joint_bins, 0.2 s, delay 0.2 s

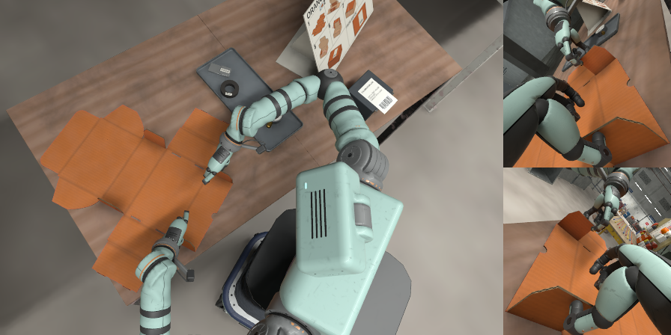R joints 51 62 -43 125 100 -59 1, 419 -88 67, 4 19 -98, 21 96 20, 29, tips 14 11 91, 13 68 92, 5 37 62. L joints 37 49 -24 128 97 -80 9, 411 92 67, 5 -20 -98, -27 94 -21, 29, tips 15 -11 91, 13 -68 92, 5 -37 63. Torso joints 178. Base. Camera 251 250 1179, 7 -35 -93, -87 -49 12

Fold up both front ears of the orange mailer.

112 115 133 123 128 146 100 93 127 128 128 128 128 128 128 128 128 112 112 132 122 123 146 100 95 128 128 128 128 128 128 128 128 128 128 128 128 128
